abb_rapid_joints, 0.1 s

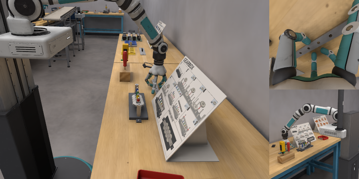R joints -25 72 68 0 41 23, 643 268 871, 0 -1 -100, 100 3 0, 40, tips 0 -28 133, 113 -37 129, 17 22 133, -17 22 133, -113 -37 129. Torso joints 866. Base. Camera 481 -791 1372, 2 90 -44, 100 -1 3
MoveAbsJ [-24.7,71.8,67.6,-0.2,40.8,23.3], vmax, fine, tool0;
g_MoveTo 40.0;
Set_thumb [0.0,-28.2,132.6];
Set_index [112.5,-36.8,129.4];
Set_middle [16.6,22.4,132.7];
Set_ring [-16.6,22.4,132.8];
Set_little [-112.7,-36.6,129.4];
Set_torso [865.9];
Set_base [0.0,0.0,0.0];

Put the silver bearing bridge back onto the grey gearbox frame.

MoveAbsJ [-24.7,73.3,66.4,-0.2,40.3,23.3], vmax, fine, tool0;
Set_thumb [0.0,-28.3,132.6];
Set_index [112.5,-36.7,129.5];
Set_middle [16.7,22.5,132.6];
Set_ring [-16.8,22.5,132.7];
Set_little [-112.7,-36.5,129.5];
